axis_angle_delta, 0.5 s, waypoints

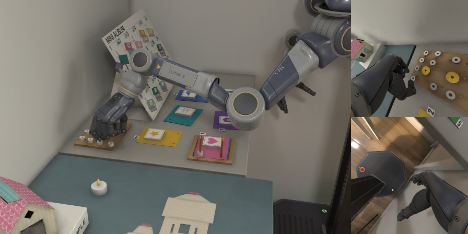R 102 -169 761, -65 4 -76, 76 7 -64, 96, tips 15 -12 123, 21 106 124, 4 106 125, -13 107 122, -28 104 102. L 653 347 830, 0 0 -100, -67 -74 0, 11, tips 17 -28 106, 17 -66 108, 6 -43 74, -10 -40 66, -22 -39 60. Base. Camera 273 1249 1401, 19 -87 -46, -98 -21 0

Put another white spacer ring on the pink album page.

right position: 0.0 0.0 0.0; rotation: 0.99 0.17 0.01 0.1
left position: 0.0 0.0 -2.7; rotation: 0.12 -0.75 -0.65 0.2; gripper: 1.2; thumb: 0.0 0.0 0.0; index: 0.0 0.1 0.0; middle: 0.0 0.0 0.0; ring: 0.0 -0.1 -0.1; little: 0.0 0.0 0.0
base: 0.0 0.0 0.0
